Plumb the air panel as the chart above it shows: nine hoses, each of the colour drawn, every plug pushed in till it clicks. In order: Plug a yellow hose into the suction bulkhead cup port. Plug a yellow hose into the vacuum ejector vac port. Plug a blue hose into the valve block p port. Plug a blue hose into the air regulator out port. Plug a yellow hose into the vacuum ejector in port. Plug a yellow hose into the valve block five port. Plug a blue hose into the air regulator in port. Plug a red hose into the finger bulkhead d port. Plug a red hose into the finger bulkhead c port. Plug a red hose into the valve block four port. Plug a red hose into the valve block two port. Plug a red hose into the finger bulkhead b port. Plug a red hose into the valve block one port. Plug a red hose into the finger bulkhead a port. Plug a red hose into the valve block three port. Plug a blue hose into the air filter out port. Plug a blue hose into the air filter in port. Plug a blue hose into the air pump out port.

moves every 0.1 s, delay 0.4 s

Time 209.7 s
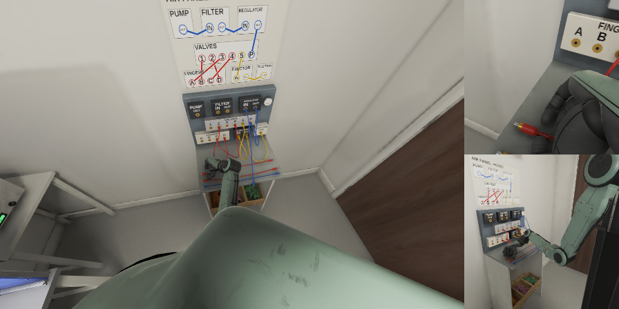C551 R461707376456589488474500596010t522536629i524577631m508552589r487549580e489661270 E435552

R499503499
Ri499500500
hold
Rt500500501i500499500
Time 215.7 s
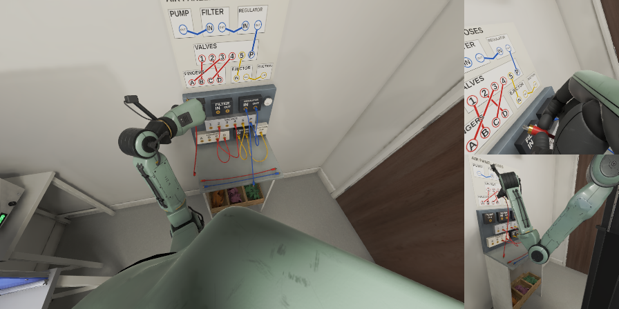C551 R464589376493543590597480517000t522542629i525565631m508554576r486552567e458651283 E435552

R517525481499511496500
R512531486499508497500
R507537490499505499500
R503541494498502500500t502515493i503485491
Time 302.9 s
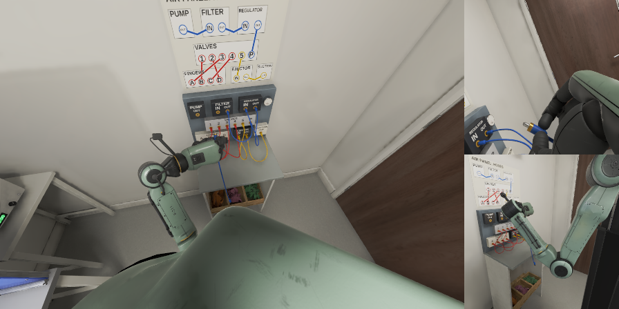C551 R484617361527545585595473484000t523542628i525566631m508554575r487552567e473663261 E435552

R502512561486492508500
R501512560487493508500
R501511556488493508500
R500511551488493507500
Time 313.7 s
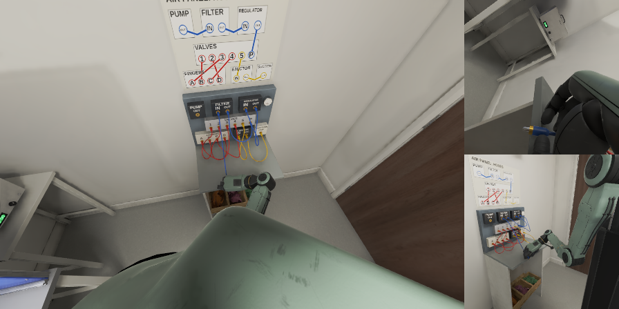C551 R493707354474588541403475492008t521538627i524577631m508552590r487548579e498663261 E435552

Ri501495500
Rt502501502i501495500
Rt501501502i500495500
Rt501501502i500495500
Rt501499501i500498499
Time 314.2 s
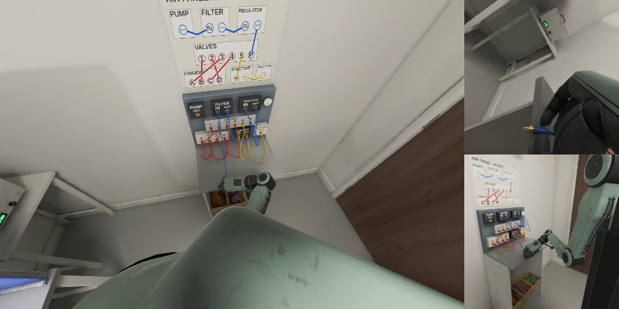C551 R493707354474588541403475493003t521540627i524573631m508552590r487548579e498663262 E435552

Rt502505498i502493496m500500497r500500498
Rt503511495i503488492m500499496r500500496
Rt503513494i503487492
Rt503514494i502486492m500500496r500500496
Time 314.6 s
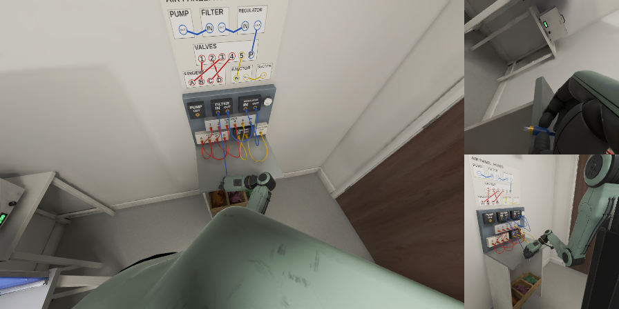C551 R493707354474588541403475493000t521541628i524568631m508552590r487548579e498663262 E435552

Ri500486493m500500496r500500497
Ri499487493m500500496r500500497
Rm500500496r500501497
hold
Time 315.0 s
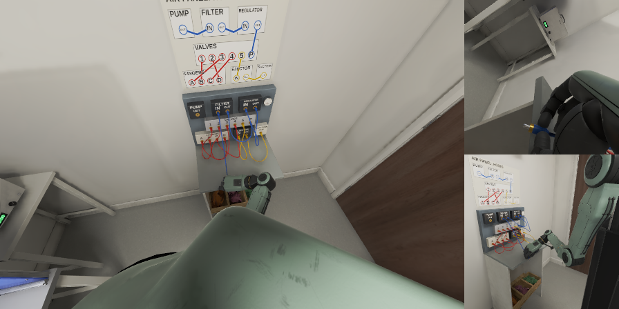C551 R493707354474588541403475493000t522542627i529566629m508551586r487548575e498663261 E435552

Rm500500496r500501497
hold
R499501501m500501498r500501498
R499496500
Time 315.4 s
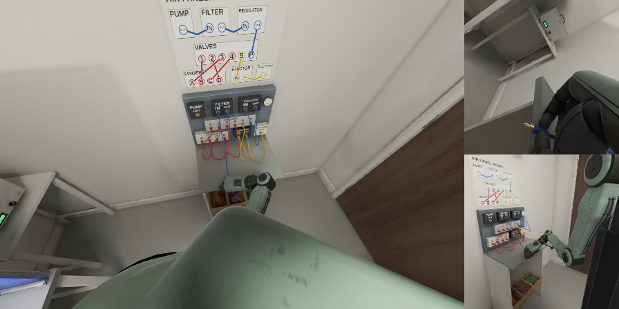C551 R493707354474588541403475493000t521542627i525566630m508552580r487549571e498663261 E435552

R499489499t503514494m500502499r500502499
R500479497
R501474496
R501482497
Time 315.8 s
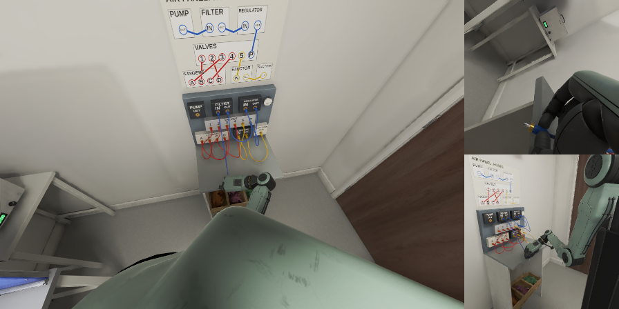C551 R493707354474588541403475493000t522542627i525566630m508552577r487550569e498663261 E435552

hold
hold
hold
hold
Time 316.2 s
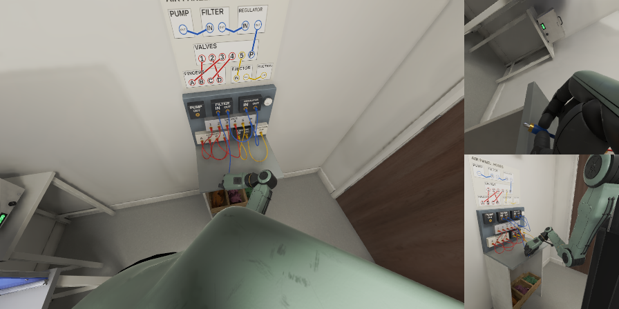C551 R493698353474588541403475493000t522543627i525566630m508554576r487552568e498663261 E435552

hold
R497484503493509505500
R495467507485518510500
R495461508482521512500
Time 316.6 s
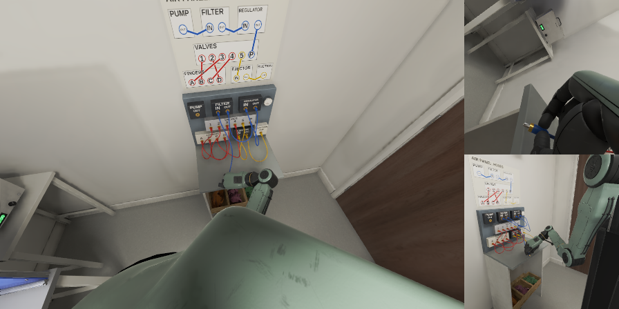C551 R493697353474588540404475493000t522543627i525566630m508554576r487552568e499663261 E435552

R495462508482522512500
R495463508482522512500
R495463507482521512500
R495463507482521512500
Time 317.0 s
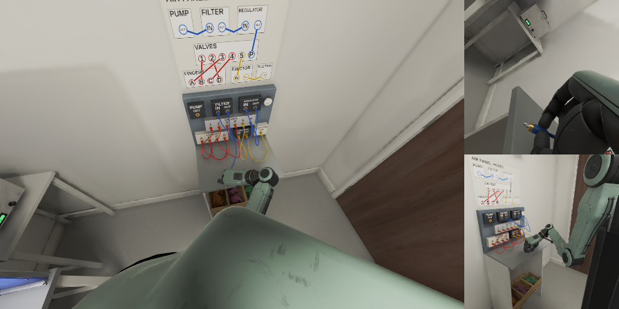C551 R492688354472590532407466514000t522543627i525566630m508554576r487552568e499663262 E435552

R495463508482522512500
R494464508483522512500
R494464508484523512500
R493464510486525512500
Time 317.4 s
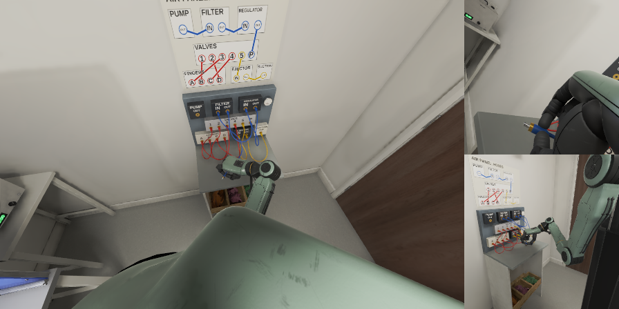C551 R489672357464592517425460552000t522542627i525566630m508554576r487552568e500662264 E435552

R490465512490527512500
R487466514493529511500
R485470515497529510500
R485473516501529508500
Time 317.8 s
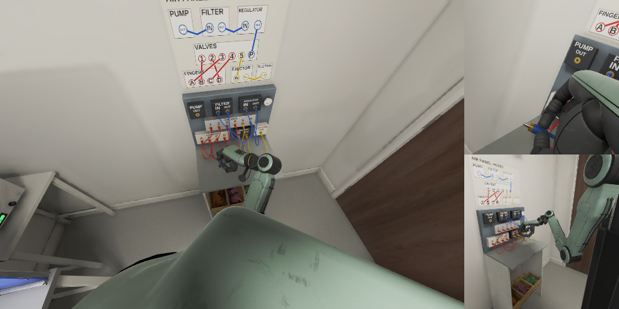C551 R486655361452587509456467583000t522542627i525566630m508554576r487552568e500661266 E435552

R485477516503528506500
R485481515503525505500t502515492
R486484514503523504500
R487486514503522504500
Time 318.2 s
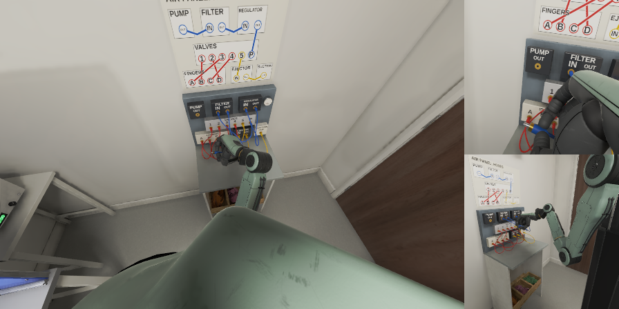C551 R480641368445580524500471596000t522542627i525566630m508554576r487552568e494663263 E435552

R486489516501521504500
R485493518499521503500
R485496520498522503500
R485498521497522504500
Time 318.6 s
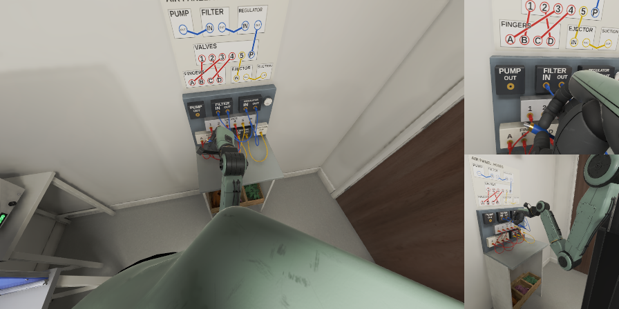C551 R475632376453575547538469587000t522542627i525566630m508554576r487552568e488663262 E435552

R483503526494524504500
R481508531490526505500
R481511533489526506500
R483512531490523505500
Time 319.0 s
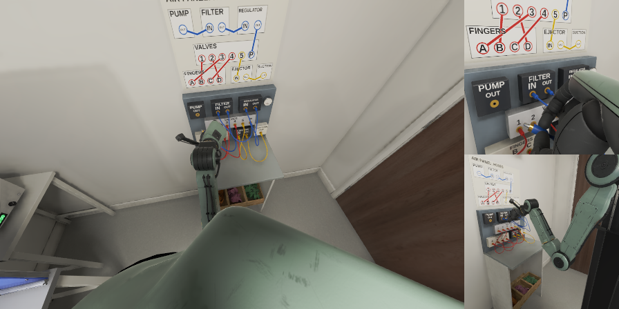C551 R469629384466573559565473571000t522542627i525566630m508554576r487552568e480661271 E435552

R485512529490520505500
R487512528490517505500
R489510529492515504500
R491509526493512503500
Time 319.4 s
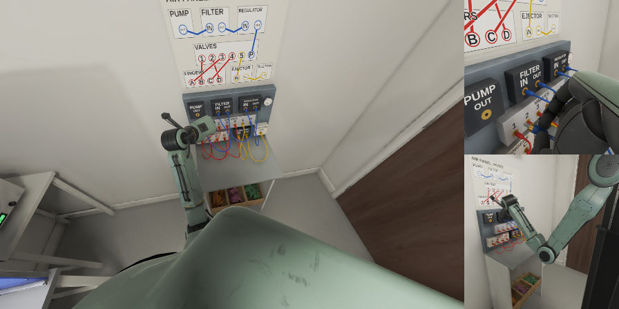C551 R462633397482579559589488544000t522542627i525566630m508554576r487552568e467650289 E435552

R495505515496507502500
hold
hold
hold
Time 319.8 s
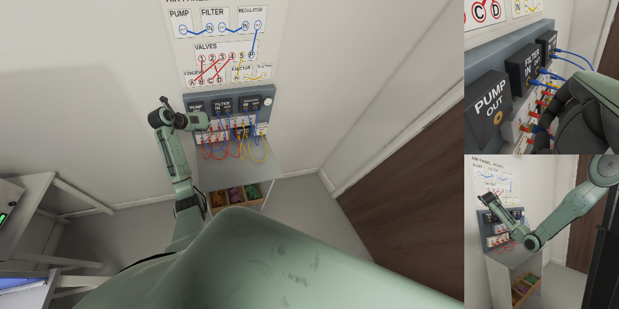C551 R457638410490585552598499520000t522542627i525566631m508554576r487552568e460637304 E435552

hold
R500500501
R500500501
R500500500
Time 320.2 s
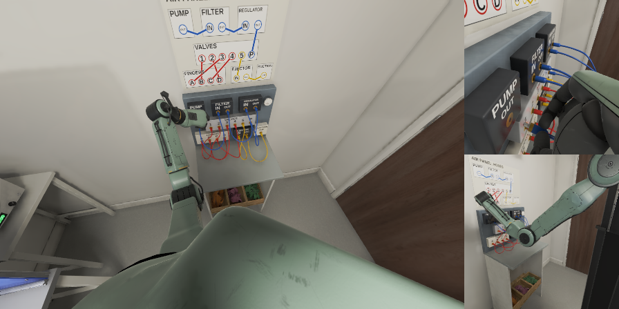C551 R457639412491586551599500516000t522542627i525566631m508554576r487552568e459635306 E435552

hold
hold
R500500501
R499501505500499500500
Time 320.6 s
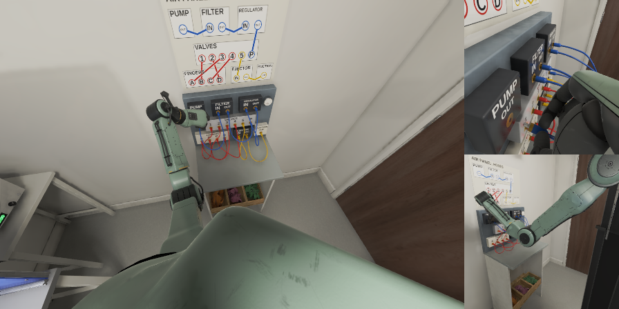C551 R457639412491586550599500516000t522542627i525566631m508554576r487552568e459635305 E435552

R499501509500499499500
R498500510
R498500510
R498500508
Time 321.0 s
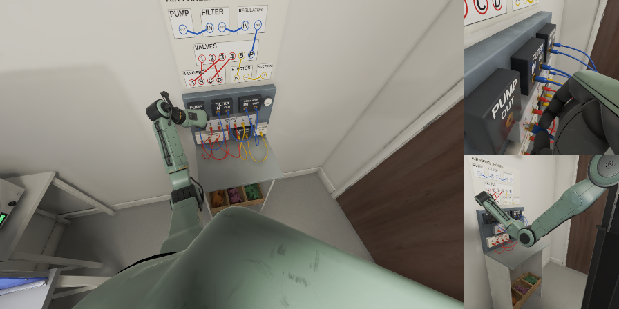C551 R457639413491586551599500517000t522542627i525566631m508554576r487552568e459635306 E435552

R499499505
R499497503
R499495502
R499494501
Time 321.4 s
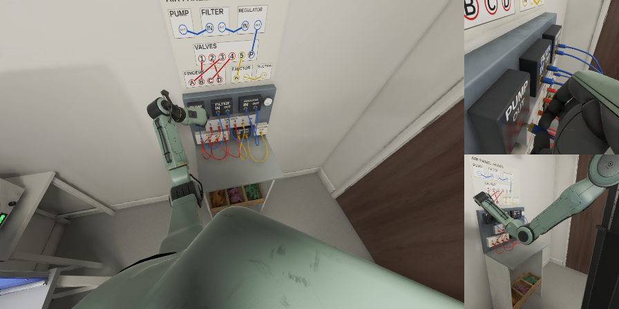C551 R456640417492586550599499517000t522542627i525566631m508554576r487552568e459632308 E435552

R499493501
R499494501
hold
hold
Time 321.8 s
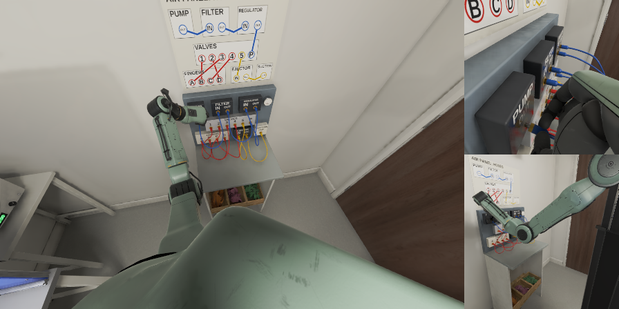C551 R456638418492586550599500517000t521543627i525566631m508554576r487552568e458631309 E435552

hold
hold
hold
Rt503517490i503485491
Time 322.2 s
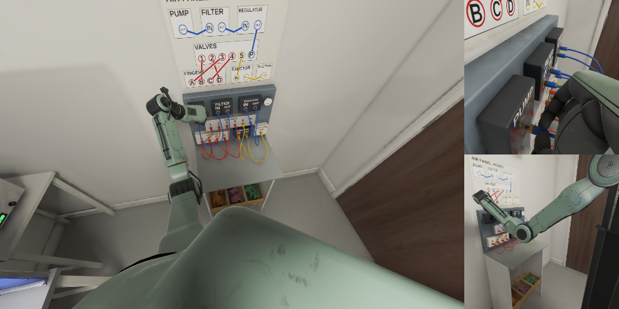C551 R456637418492586550599500517000t521543627i525567631m508554576r487552568e458631310 E435552

R498497503t503521487i504481488
R496496505i504480487
R495496507t504523486i504478486
R496497506i505477485
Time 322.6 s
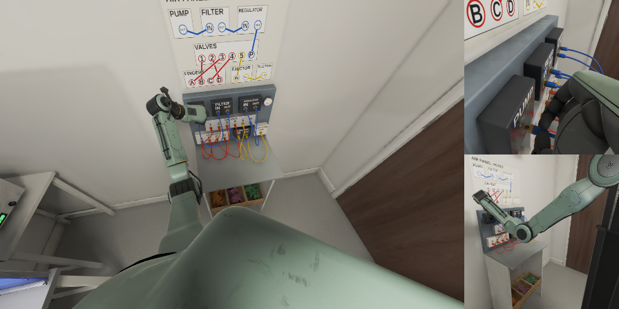C551 R456637418492586550599500517000t521543627i525567631m508554576r487552568e458631310 E435552

R496499505
R496501506
R497500506
R497499504
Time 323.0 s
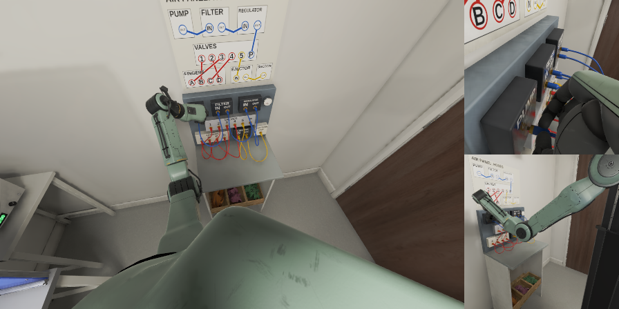C551 R455637420492586550599499517000t519544627i524567632m508554576r487552568e457629311 E435552

R497499504
hold
R496499505
hold
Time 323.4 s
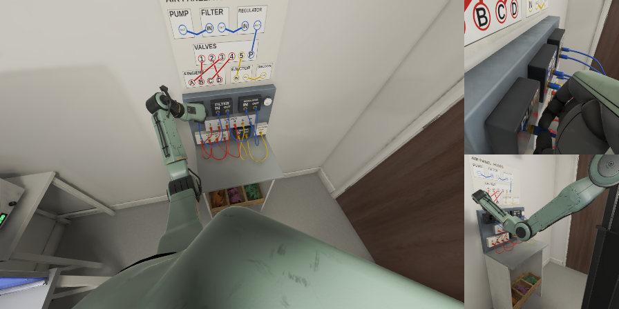C551 R455637421492586550599500517000t519544627i524567632m508554576r487552568e457629311 E435552

hold
R496499506
hold
hold
R498500501t504513493i503486492
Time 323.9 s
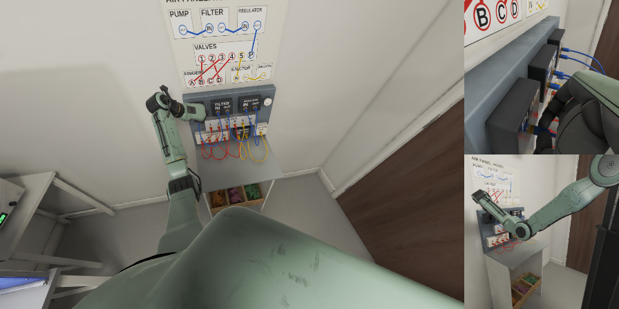C551 R455637421492586550599500516000t519544627i524568632m508554576r487552568e457629312 E435552

R498499500t500501499i500498499
Rt499500500i499500500
R497498500t499499500i499501500
R498494498t500499500i500501500
R500488495t500498500
R502484491t500495500i499504499
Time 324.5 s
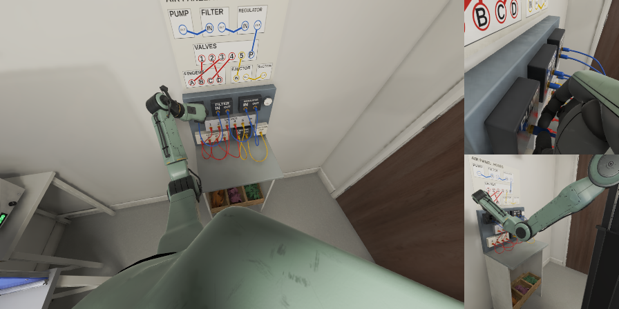C551 R455636420492586551599500517000t519543628i525568632m508554576r487552568e458629311 E435552

R503484488t502494501i500507499m500499506r500498505
R502490491t503497501i500505499m500498509r500499506
Rm500498509r500499506
Rm500500507r500499506
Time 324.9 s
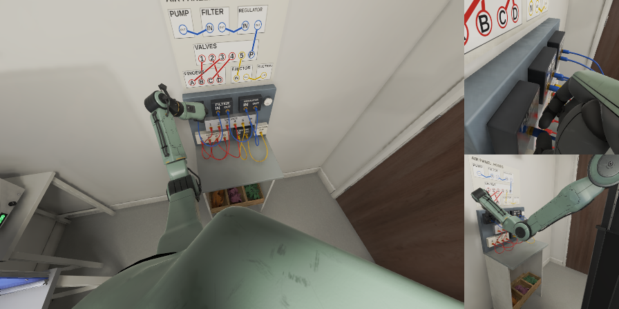C551 R455633419492586551598500517001t519542628i524570632m508554576r487552568e457629311 E435552

Ri500499499r500498505
R500499497t501499500i500501499m500501503r500499504
R500492485t501497500i500502499r500499502
R499485472501499500500i499503500
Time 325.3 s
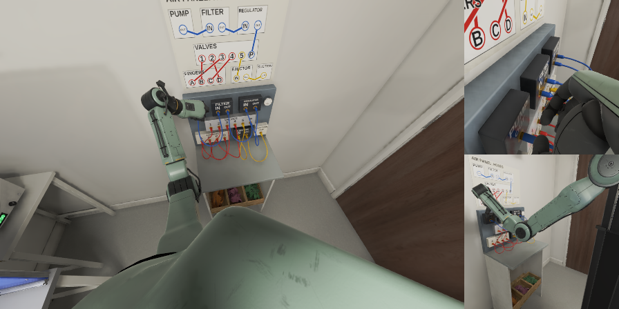C551 R455629416491586550598500517007t521538628i524575631m508552586r487550574e457629311 E435552

R497485464503496501500
R495489460505493503500
R492495459507491504500
R490499459508489504500
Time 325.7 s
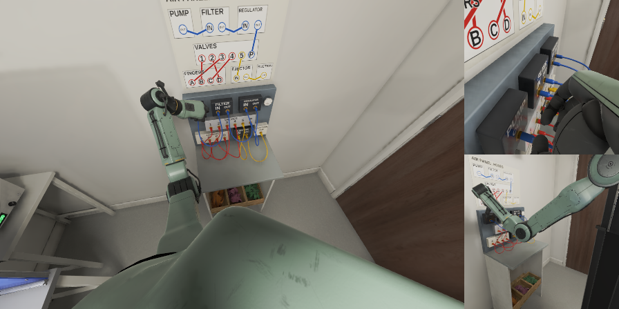C551 R455627411491586551598500518009t522536628i524576630m508553589r487548579e457632308 E435552

R489502457510487504500
R487504455511485505500
R486505454512483506500
R486505455512483506500
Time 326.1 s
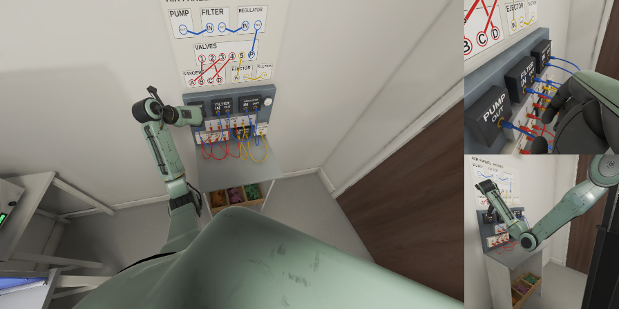C551 R452623395482580557596502529011t522535628i523578631m508553590r487548579e459644295 E435552

R489504461510486505500
R494502478506492503500
R497501494
hold
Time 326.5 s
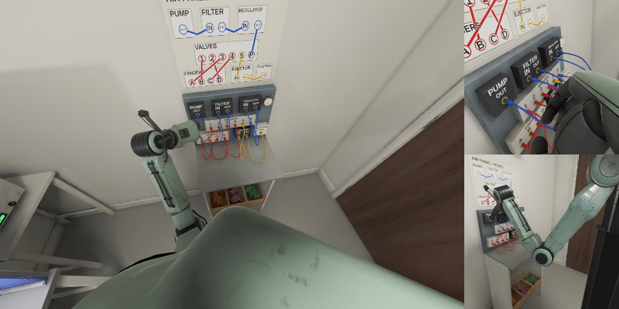C551 R445624376462568563586501550011t522535628i523578631m508553590r487548579e467658273 E435552

hold
hold
hold
hold
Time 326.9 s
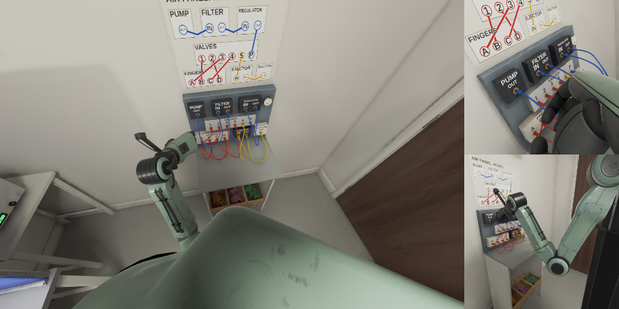C551 R442624368454561564581500559011t522535628i523578631m508553590r487548579e471661265 E435552

hold
hold
hold
hold
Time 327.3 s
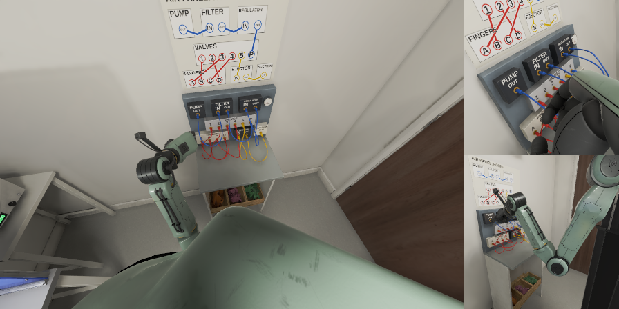C551 R442625368454561564581500559011t522535628i523578631m508553590r487548579e471661266 E435552

hold
hold
hold
hold
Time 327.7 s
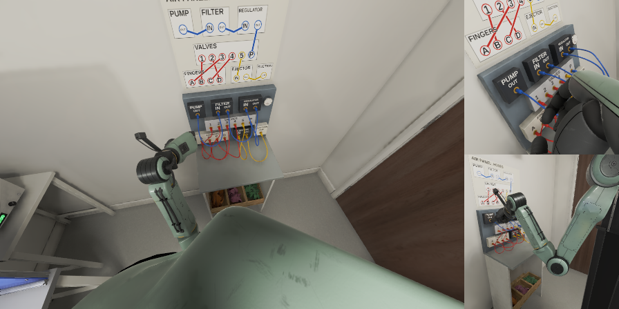C551 R442625368454561564581500559011t522535628i523578631m508553590r487548579e471661265 E435552

hold
hold
hold
hold
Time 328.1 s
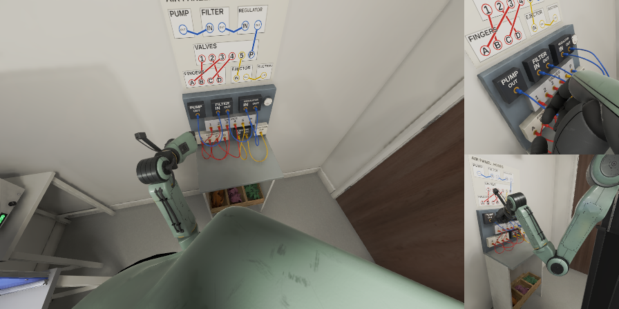C551 R442625368454561564581500559011t522535628i523578631m508553590r487548579e471661265 E435552

hold
hold
hold
hold
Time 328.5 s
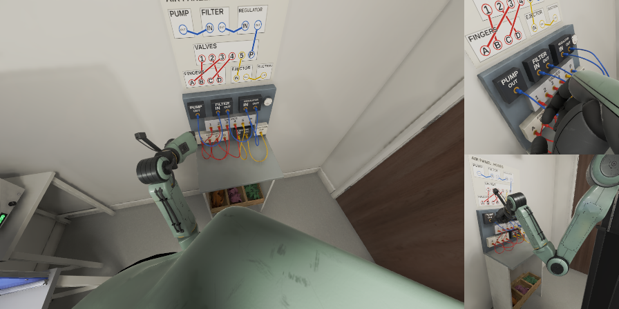C551 R442625368454561564581500559011t522535628i523578631m508553590r487548579e471661265 E435552

done
